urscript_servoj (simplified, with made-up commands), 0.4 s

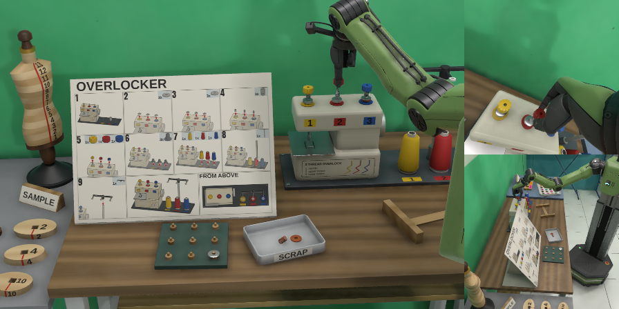R joints 51 37 69 -96 39, 598 -539 262, 0 0 -100, 44 -90 0, 10, tips 15 28 124, 15 63 125, 6 45 64, -10 42 56. Torso joints 770. Base. Camera -72 757 856, 54 -69 -48, -80 -60 -3
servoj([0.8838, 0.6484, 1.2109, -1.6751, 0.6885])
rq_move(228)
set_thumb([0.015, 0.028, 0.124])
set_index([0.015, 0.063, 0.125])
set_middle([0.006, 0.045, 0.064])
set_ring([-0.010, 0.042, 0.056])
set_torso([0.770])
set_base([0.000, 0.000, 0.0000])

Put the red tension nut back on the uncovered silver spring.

servoj([0.8809, 0.6429, 1.1956, -1.6556, 0.6862])
rq_move(255)
set_thumb([0.016, 0.040, 0.121])
set_index([0.017, 0.053, 0.122])
